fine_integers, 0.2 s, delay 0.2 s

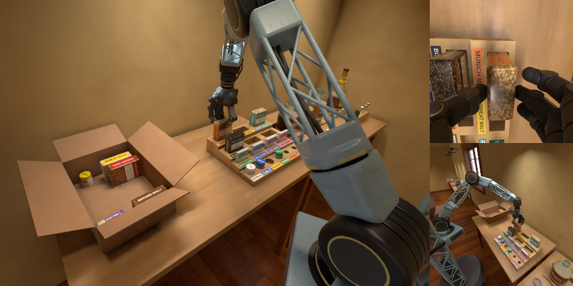R 565 -576 168, 6 -6 -100, 88 -48 8, 35, tips 0 -31 175, 30 38 178, 0 27 180, -30 37 178. Base. Camera 231 338 667, 32 -78 -54, -91 -40 5
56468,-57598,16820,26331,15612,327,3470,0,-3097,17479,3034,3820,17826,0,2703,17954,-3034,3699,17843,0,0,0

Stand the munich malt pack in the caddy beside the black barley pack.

56435,-57585,15874,26328,15608,329,1974,0,-2186,17242,3034,3837,17824,0,1389,17556,-3034,3707,17836,-1,0,3
